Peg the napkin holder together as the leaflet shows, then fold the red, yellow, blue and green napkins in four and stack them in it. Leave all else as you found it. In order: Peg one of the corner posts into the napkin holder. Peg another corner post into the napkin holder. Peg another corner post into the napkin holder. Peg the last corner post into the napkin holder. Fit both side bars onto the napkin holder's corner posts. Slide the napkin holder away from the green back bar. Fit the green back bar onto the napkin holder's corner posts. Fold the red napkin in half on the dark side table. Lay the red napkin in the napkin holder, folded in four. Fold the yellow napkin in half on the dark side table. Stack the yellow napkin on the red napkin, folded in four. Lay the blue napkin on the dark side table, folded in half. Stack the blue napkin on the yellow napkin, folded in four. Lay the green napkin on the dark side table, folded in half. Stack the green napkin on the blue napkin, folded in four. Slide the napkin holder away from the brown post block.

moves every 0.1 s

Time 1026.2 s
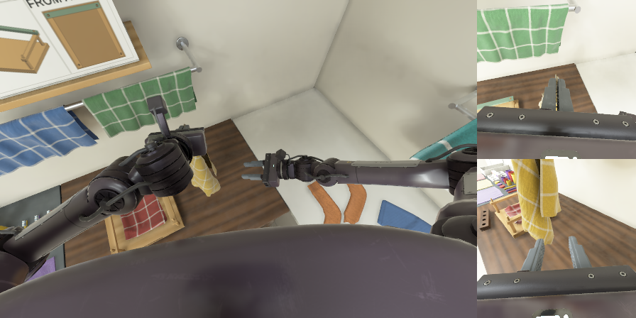C561 R505663327409538517517498598038e611580282 L466600325489557581599500514002e394602250 E492560

R492500492501513508500
R490500493501514507500
R487500494502514506500
R485500495503514505500
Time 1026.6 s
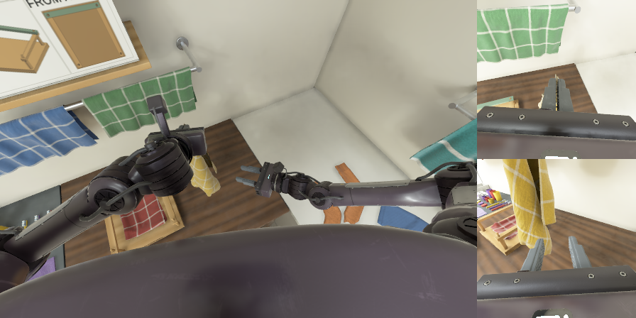C561 R500663324412527538540499592038e610588277 L466600325489557581599500514002e394602250 E492560

R483500497504514505500
R483501498503513505500
R483501498503513505500
R483501498503514505500
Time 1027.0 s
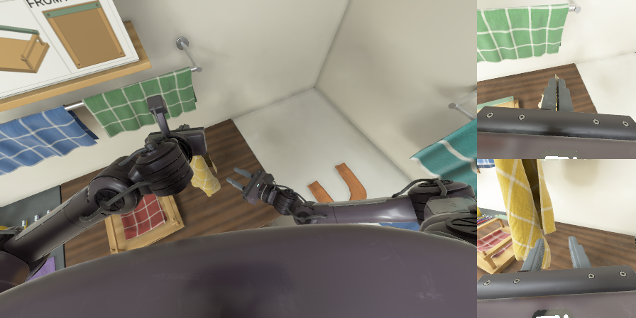C561 R493664323420518557557499582038e603598274 L466600325489557581599500514002e395602250 E492560

R483501498503514505500
R484501498503513504500
R488500498503511503500e478519493
R493500498502507502500
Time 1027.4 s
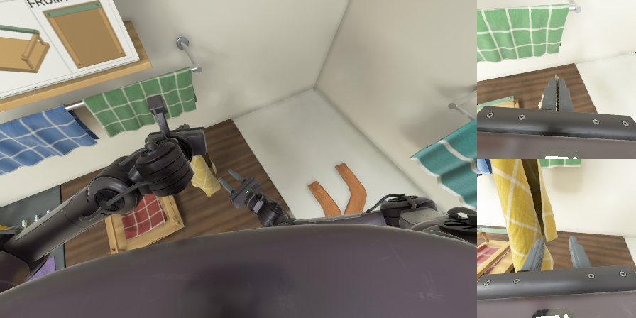C561 R487665323430511570571500571038e594609269 L466600325489557581599500514002e395602250 E492560

R496500498501503501500
hold
hold
hold
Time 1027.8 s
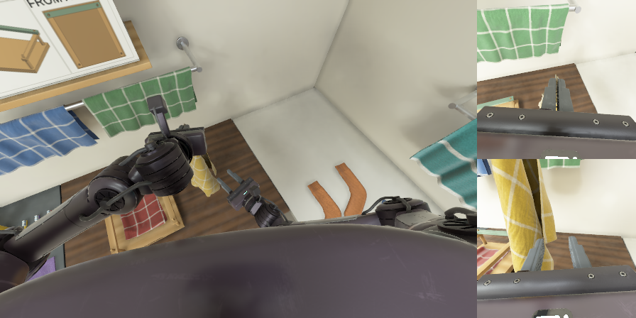C561 R486665323431511572572500569038e592611268 L466600325489557581599500514002e395602250 E492560

hold
R499499498
R497499496
R495500494
R493500493
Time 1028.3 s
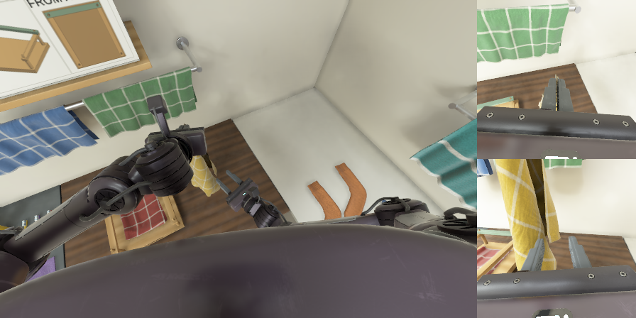C561 R485665322431511572572500569038e591611268 L466600325489557581599500514002e395602250 E492560

R493500493
R493500494
R493500498
R493500503
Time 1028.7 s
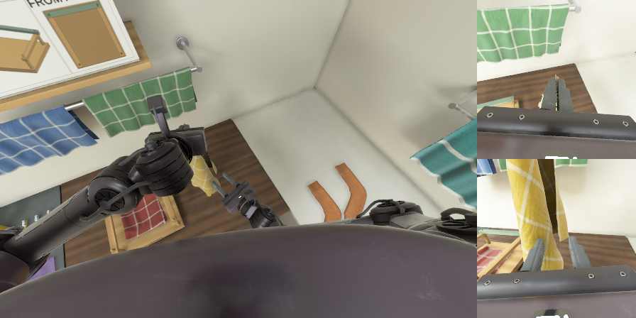C561 R482665320431511572572500569038e589613267 L466600325489557581599500514002e395602250 E492560

R494500507
R495500507
R495500507
R495500507
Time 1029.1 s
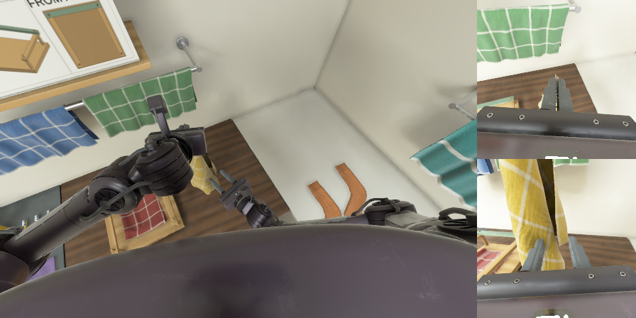C561 R479665323431511572572500569038e586613268 L466600325489557581599500514002e395602250 E492560

R495500507
R496500506
R497500505
R498500503
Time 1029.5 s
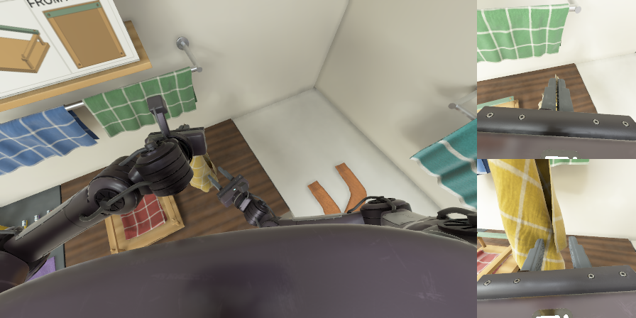C561 R477666326431511572572500569038e585614270 L466600325489557581599500514002e395602250 E492560

hold
hold
hold
hold
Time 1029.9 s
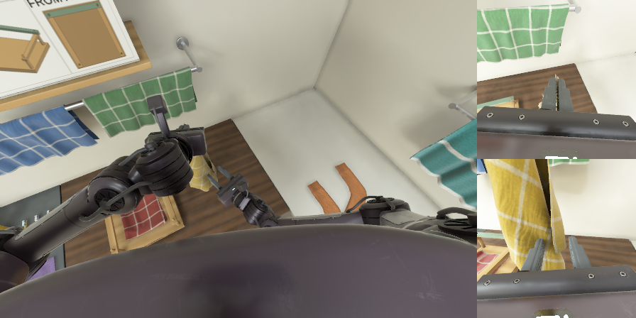C561 R477666327431511572572500569038e584614270 L466600325489557581599500514002e395602250 E492560

hold
hold
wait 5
R501500501500500500493
R502501502
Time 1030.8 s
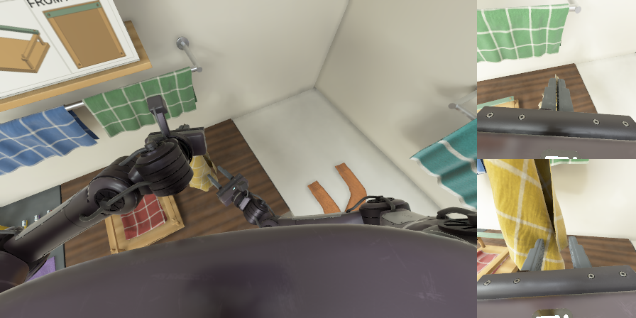C561 R477666327431511572572500569038e584614270 L466600325489557581599500514002e395602250 E492560

R502501502
R501500501
hold
R500499499500500500493
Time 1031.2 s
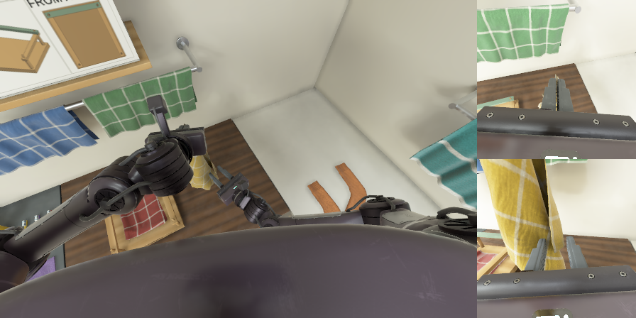C561 R477666328431511572572500569025e584614270 L466600325489557581599500514002e395602250 E492560

hold
R501499499500500500493
hold
R501500499500500500493
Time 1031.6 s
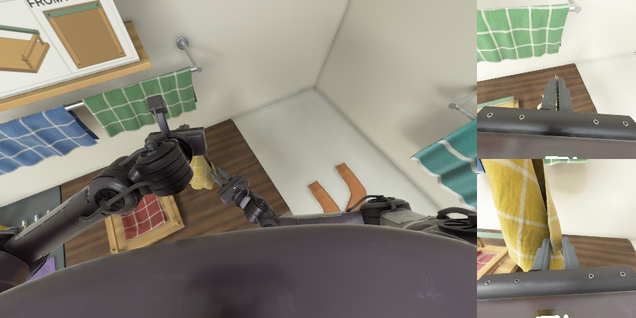C561 R477666328431511572572500569011e584614270 L466600325489557581599500514002e395602250 E492560

R500500499
R500499499500500500496
hold
R501499499500500500497
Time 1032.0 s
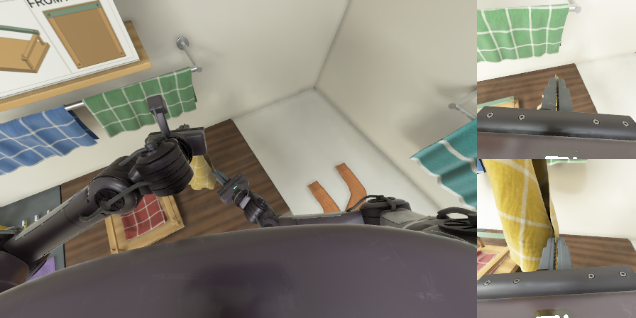C561 R477666328431511572572500569002e584614270 L466600325489557581599500514002e395602250 E492560

hold
hold
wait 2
R500500499501500500504
hold
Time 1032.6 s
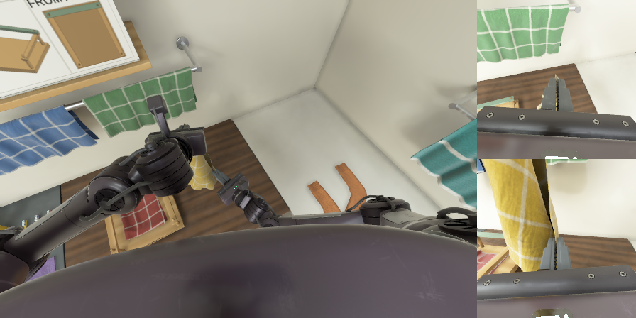C561 R477666328431511572572500569001e584614270 L466600325489557581599500514002e395602250 E492560

R500499499
hold
hold
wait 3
R502498500500499498500 L500501498
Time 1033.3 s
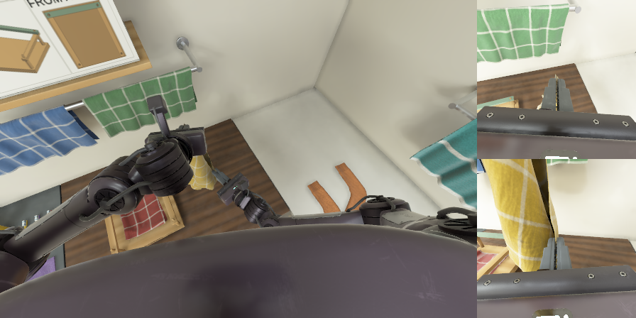C561 R477666328431511571572499570002e584614270 L466600325489557581599500514002e395602250 E492560

R505495500500497495500 L499503497499499500500
R508492501500495491500 L498505496498498500500
R509491501499494489500e520479516 L497507495498498500500
R510490501499493489500e520477517 L496508495498498500500
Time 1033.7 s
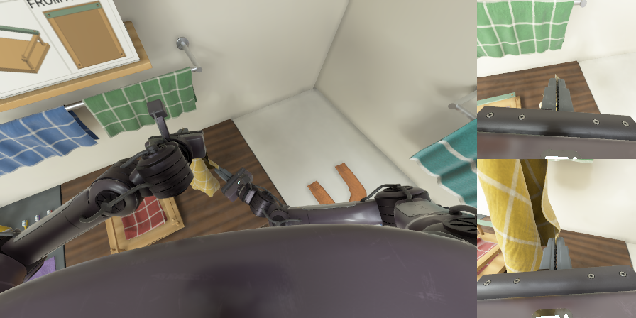C561 R480664329428520567567492574002e591608274 L465602324487559580599500516002e394602249 E492560

R510490501500493488500 L496507495498498499500
R510489501500493488500 L496507495498498499500
R510489501500493488500 L496507495498498500500
R510490501500493488500 L496508495498498500500
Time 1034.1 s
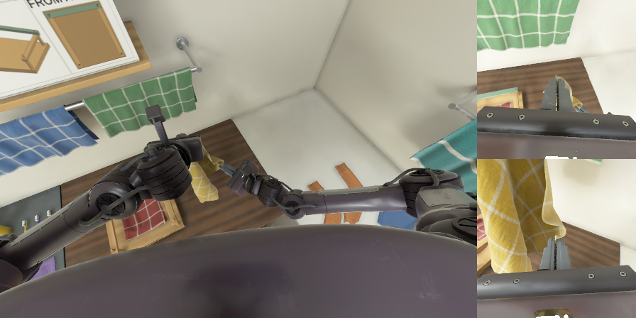C561 R485659330427535558555479581002e600598279 L463606322485562577598500519002e393602247 E492560

R510490501500493488500 L496508495498498500500
R510490501500494489500 L497507495498498500500
R510490502500494489500 L497507495498498499500
R510490502500493488500 L497507494498498499500
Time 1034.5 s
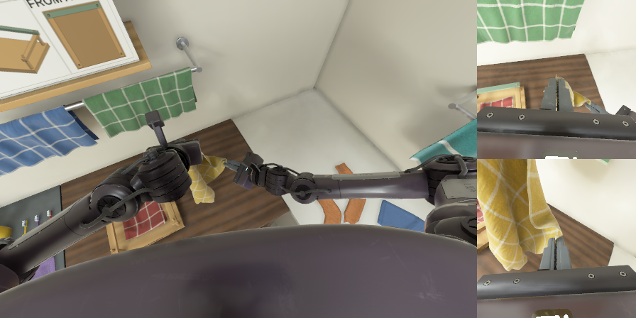C561 R489655331428546552544472585002e606589282 L462609321483564575598500522002e392601245 E492560

R510490501500493488500 L496507494498497500500
R510489501500493488500 L497507493498497500500
R511489501500493488500 L497507493498498499500
R511490500499494488500 L497506493498498499500
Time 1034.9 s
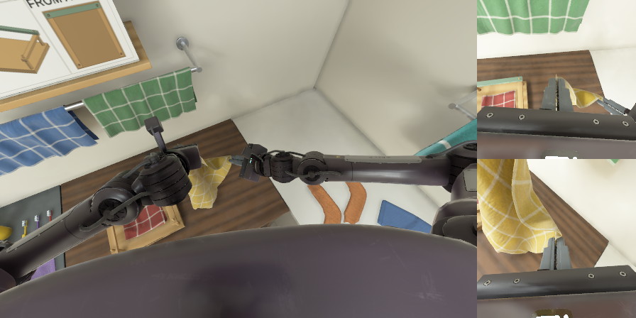C561 R494650331433560544527464589002e610580284 L460613318481567572597500526002e391601243 E492560

R510490498499494489500 L498506493498498500500
R510489498500493488500 L498507491497497500500
R511490497500493488500e500483509 L498508490497497499500
R511490497500493488500 L499509488497497498500
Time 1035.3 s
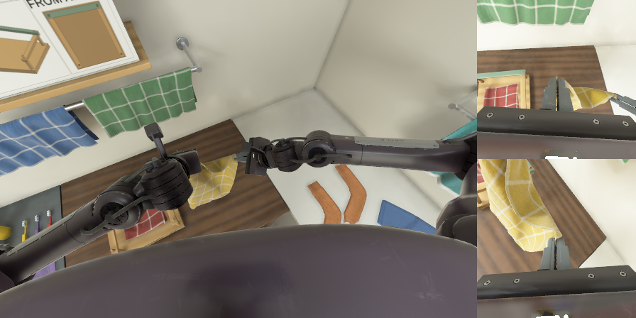C561 R498647331440570539513461591002e611573286 L459616315479570568596500530002e391602242 E492560

R511489496499493488500 L499508487497497499500
R510489495499494488500 L499507487497497499500
R510490495500494488500 L501507487497497499500e506508493
R510489495500493488500 L505506487497498498500e524527479
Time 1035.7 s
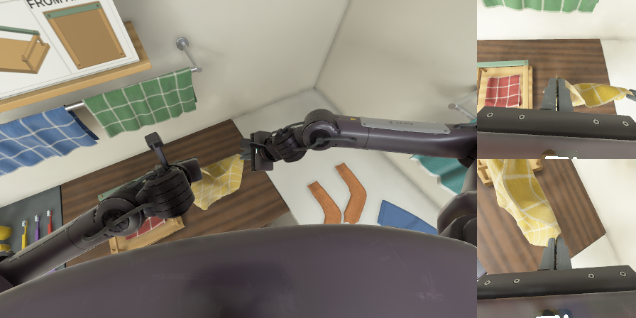C561 R504642329450580533498461592002e610568290 L459620310477573564594500534002e392603240 E492560

R511488495500493488500 L502506486497497498500e544542462
R511489495499493488500 L498508484497496499500e548537460
R511489494499493488500 L497508485497495500500e543525469
R511488495500493488500 L499507486497496500500e539518476
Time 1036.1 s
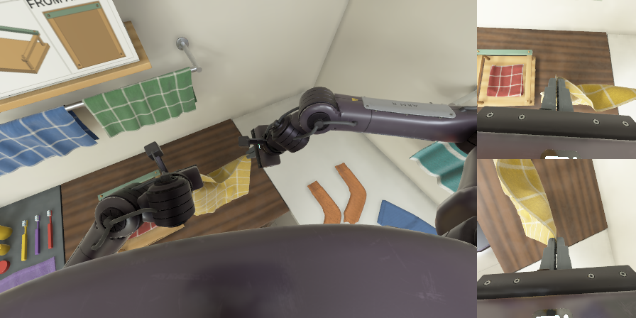C561 R509637328464589527479463591002e607563295 L459623304475577559592499539002e410617224 E492560

R510488496500494488500 L500507487497497499500e536514478
R510489496499494488500 L500507487497497499500e532510480
R510489495500493488500 L500507486497496499500e530507482
R511489495500493488500e486483513 L500507486497496499500e527505483
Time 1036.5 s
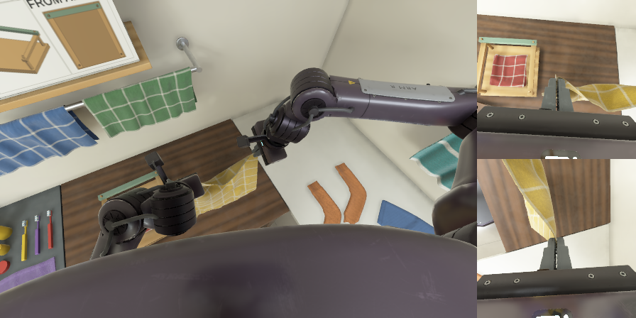C561 R514632326478594525464469588002e603559299 L459627298474580554590500544002e424622214 E492560

R511489495500494488500e485478513 L500507486497497499500e523503485
R508490496500496491500e488481510 L500505489498497499500e518502489
R505493497499497494500e492487506 L499503493e513501493
Re495494503 L499501496499499500500e507501497
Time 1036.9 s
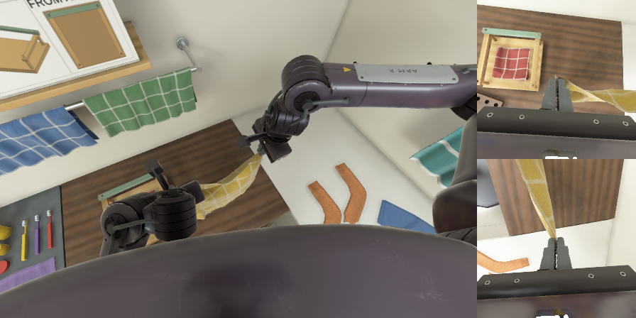C561 R518628325488597523455474586002e598551304 L459628294473582551588500547002e432623209 E492560

R500500499500499499500 Le503501500
R500500499
hold
hold
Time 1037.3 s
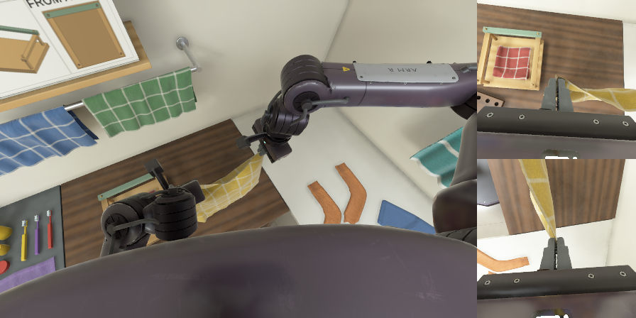C561 R518629325488597523455474585002e598550304 L459628294473582550588500547002e432623209 E492560

hold
hold
R498499498
hold
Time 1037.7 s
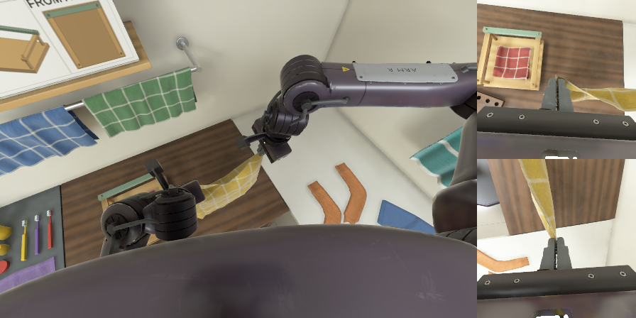C561 R517628325488597523455474585002e598550304 L459628294473582550588500547002e432623209 E492560

hold
hold
hold
hold
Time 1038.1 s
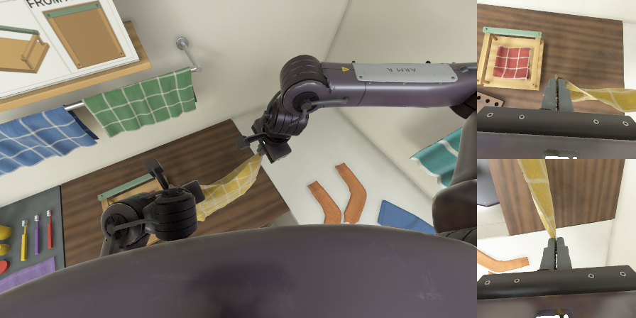C561 R517628325488597523455474585002e597550304 L459628294473582550588500547002e432623209 E492560

hold
L500500499
hold
hold
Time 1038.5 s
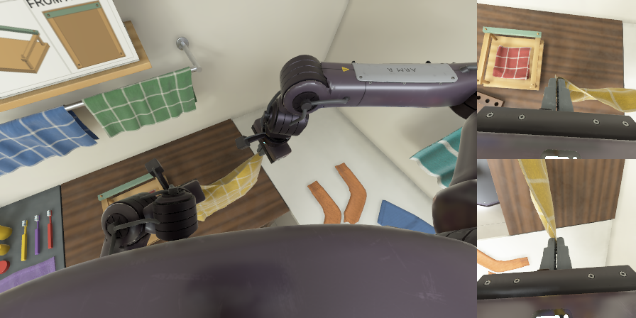C561 R517628325488597523455474585002e597550304 L459628294473582550588500547002e432623209 E492560

hold
hold
hold
hold
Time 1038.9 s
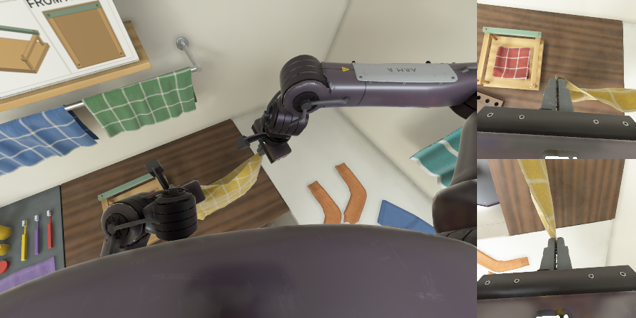C561 R517628325488597523455474585002e597550304 L459628294473582550588500547002e432623209 E492560

hold
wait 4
R501504500 L499503498
R502508501e501499501 L499508499
R502512503e500496500 L498512501
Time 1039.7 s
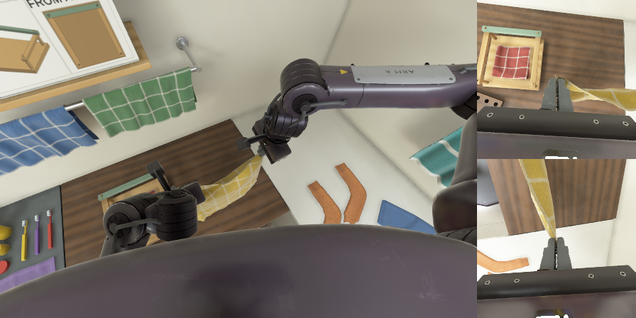C561 R518630325488597523455474585002e598550304 L459630294473582551588500547002e430622209 E492560

R501514506e499499502 L496515504
R498514509e496504503 L494515507499500499500e483498508
R495513510e493506505 L493513510e481497510
R493512512 L492512512499501499500
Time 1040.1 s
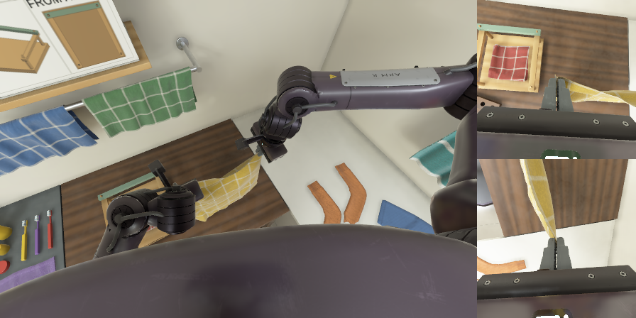C561 R517637330488597523455474585002e596551305 L457637298473583549588500547002e423621212 E492560

R492512512 L492512512499501499500
R493512511 L493512511499500499500
R493512511 L494512511499500499500
R494512511 L494512511499500499500
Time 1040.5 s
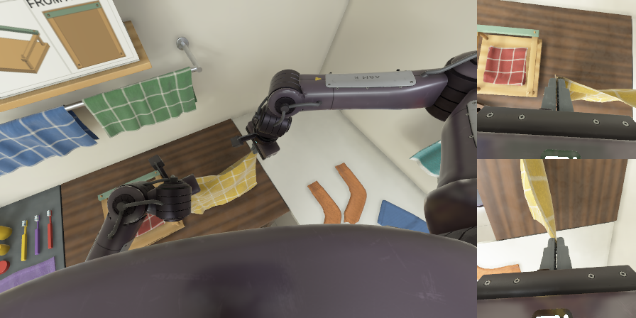C561 R514643336488597523455474585002e592554307 L454643304475584548588500547002e420621216 E492560

R494512511501500500500 L493512511
R494512511502500501500 L493513510499500499500
R493513511 L493513510
R494513510 L494513511499500499500
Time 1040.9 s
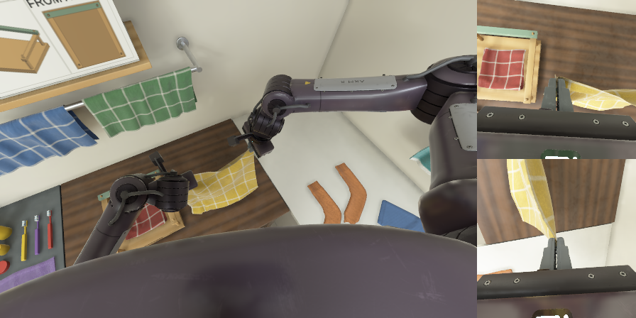C561 R511649341487596524455473585002e589557309 L451649309476585547588500547002e415619221 E492560

R494513510 L494513511
R494513510501500500500 L494513511499500499500
R493512511 L494513511
R494513511501500501500 L494513510499500499500
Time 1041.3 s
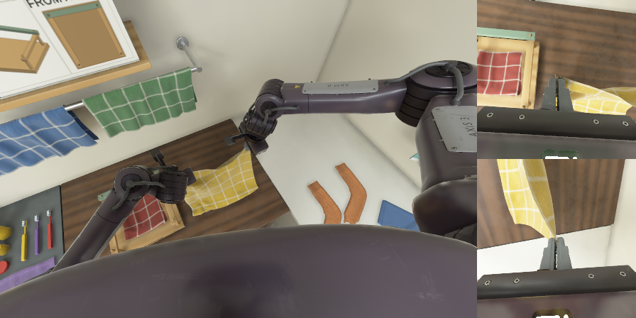C561 R508655346487596525455472585002e584560310 L448655314476586545588500547002e408616228 E492560

R494513510 L494513510
R494513510502500501500 L494514510499500500500
R494513510 L494513510499500500500
R494513510 L495513510499500499500
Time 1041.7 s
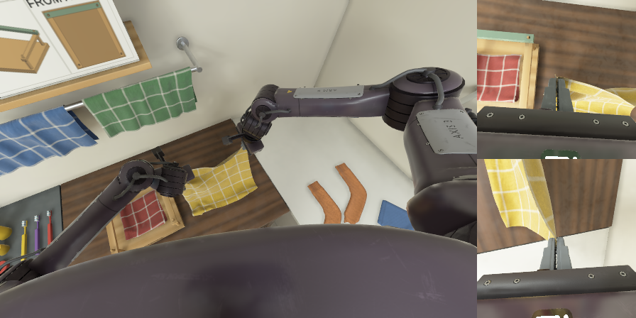C561 R506662351486595526456470584002e581564311 L446661319476587544588500547002e400611236 E492560

R495513510501500500500 L495513510e486484519
R495514510502500501500 L494514510e487484518
R495513510 L493514510499500499500e491488515
R494513509 L494513510e495491512
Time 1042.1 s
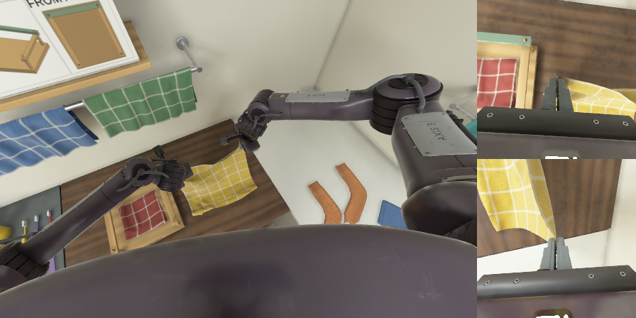C561 R503668356485595528456469584002e576567311 L443668324477587543588500547002e395605243 E492560

R494513510501500501500 L495513510e496493511
R495513510 L495514510
R495513510502500500500 L495513510500501500500
R495513510502500500500 L495513510499501499500
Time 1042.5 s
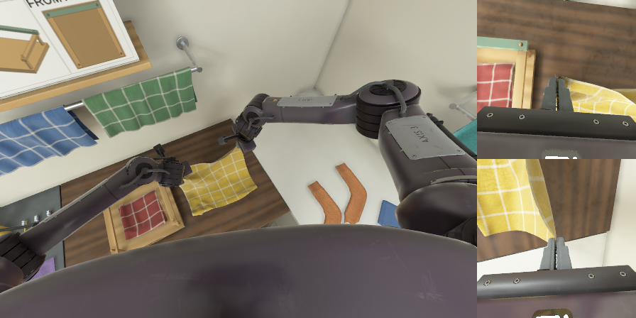C561 R500674361485594529456467583002e571571312 L440674329478588542588500547002e394602247 E492560

R495513509 L495513509
R496510507501500501500 L496509507
R498506505 L498506504
R500502501
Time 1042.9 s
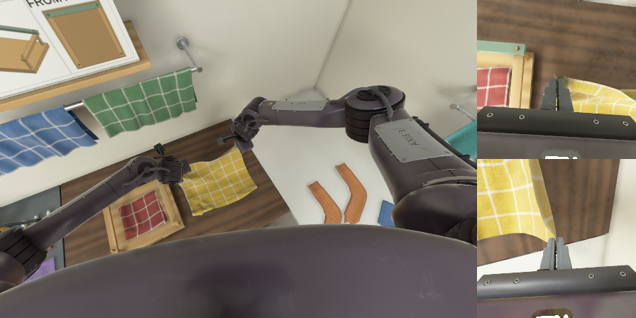C561 R499678364484594530456466583002e567574311 L438678332478588542589500547002e394601249 E492560

hold
hold
hold
hold
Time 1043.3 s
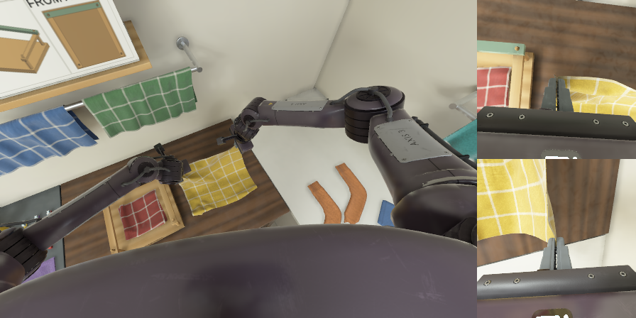C561 R499678364484594530456466583002e567574312 L438678332478588542589500546002e394601249 E492560

hold
R501499499
R502499499 L502499499
hold
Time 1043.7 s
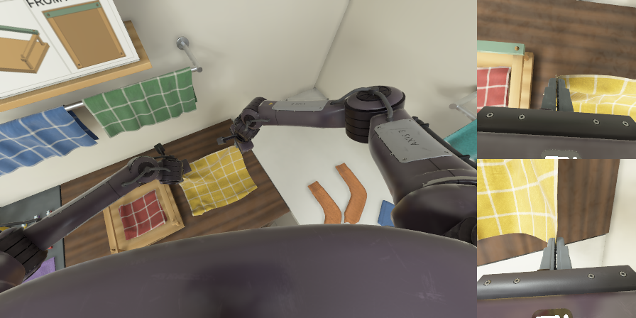C561 R499678364484594530456466583002e567574312 L439678332478588542589500546002e394601249 E492560

hold
hold
hold
hold
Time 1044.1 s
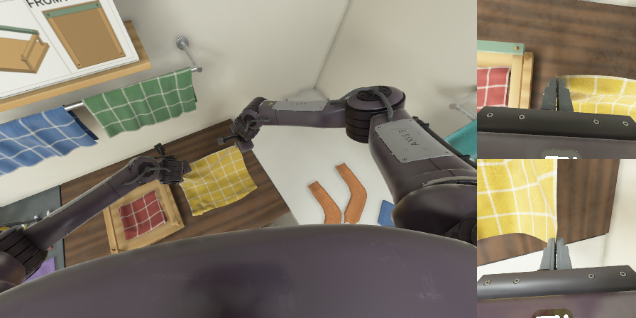C561 R499678364484594530456466583002e567574312 L439678332478588542589500546002e394601249 E492560

hold
hold
R500497500 L500498500
R500494501 L499496501
R500490502501499501500 L499493502
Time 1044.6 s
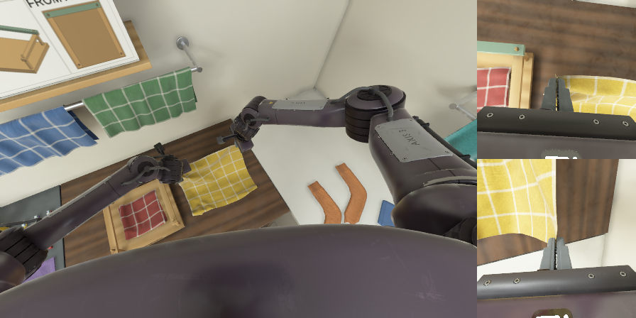C561 R499677365484594530456466583002e567573312 L439678333478588542589500546002e394601249 E492560

R499488502502499501500 L499492502
R499487503 L499492503
R499487503502500500500 L498492503
R499487503502500501500 L498492503
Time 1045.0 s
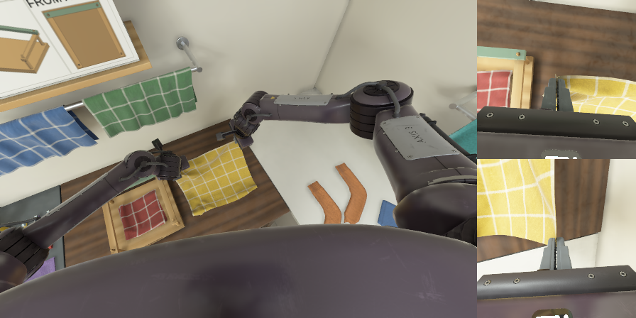C561 R498673366483593532456464582002e568571312 L438675334479588542589499546002e394601249 E492560

R499488503 L499492503
R498487503501500501500 L499492503
R498487503 L498492503
R499487503502500501500 L498492502
